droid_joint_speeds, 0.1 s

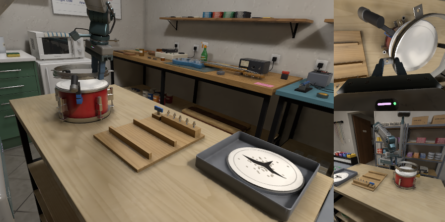R joints 13 40 60 100 -29 55 45, 501 283 200, -3 20 -98, -17 97 20, 31. Torso joints 571. Base. Camera 198 -491 381, 60 70 -37, 77 -63 6

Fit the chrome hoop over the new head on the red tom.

[0.01, 0.01, -0.01, 0.03, -0.01, -0.04, -0.01, 0.99, 0.001, 0.000, 0.000, 0.00]
